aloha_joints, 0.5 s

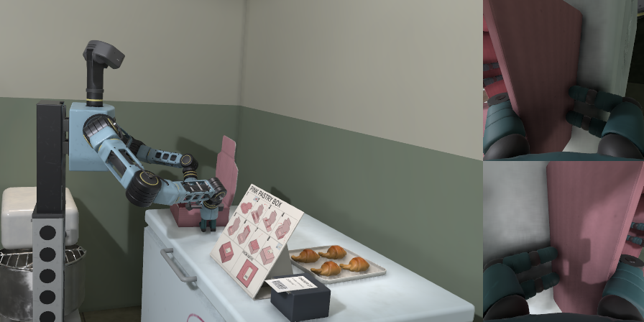R joints 36 50 -51 93 95 -66 -67, 465 -147 11, 0 64 -77, 0 77 64, 12, tips 19 -14 106, 19 14 108, -19 14 107, -19 -13 103. L joints 40 42 -56 95 87 -64 -57, 463 78 11, 0 -64 -77, 0 77 -64, 10, tips 19 13 107, 19 -13 110, -19 -13 110, -19 11 104. Torso joints 739. Base. Camera 27 -2091 612, 28 95 -17, 96 -27 6
[0.690, 0.737, -0.971, 1.651, 1.519, -1.114, -0.988, 0.09, 0.019, 0.013, 0.107, 0.019, -0.013, 0.110, -0.019, -0.013, 0.110, -0.019, 0.011, 0.104, 0.632, 0.870, -0.884, 1.623, 1.649, -1.155, -1.166, 0.11, 0.019, -0.014, 0.106, 0.019, 0.014, 0.108, -0.019, 0.014, 0.107, -0.019, -0.013, 0.103, 0.739, 0.000, 0.000, 0.000]

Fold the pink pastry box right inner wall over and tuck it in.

[0.803, 0.669, -1.086, 1.654, 1.295, -1.254, -0.780, 0.00, 0.019, 0.002, 0.100, 0.019, 0.005, 0.093, -0.019, 0.004, 0.092, -0.019, -0.003, 0.097, 0.751, 0.820, -1.008, 1.666, 1.383, -1.270, -0.942, 0.00, 0.019, -0.009, 0.101, 0.019, 0.002, 0.095, -0.019, 0.004, 0.097, -0.019, -0.004, 0.098, 0.737, 0.000, 0.000, 0.000]
